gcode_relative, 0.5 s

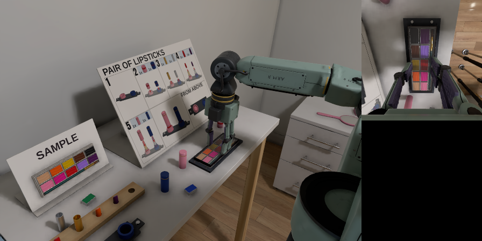R 585 -281 34, 0 -1 -100, -100 -1 0, 45. Base. Camera 244 354 529, 52 -68 -51, -78 -62 2

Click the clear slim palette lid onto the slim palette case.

G91 G1 X-0.2 Y0.1 Z82.2 A-0.1 B0.0 C0.0 S60.2
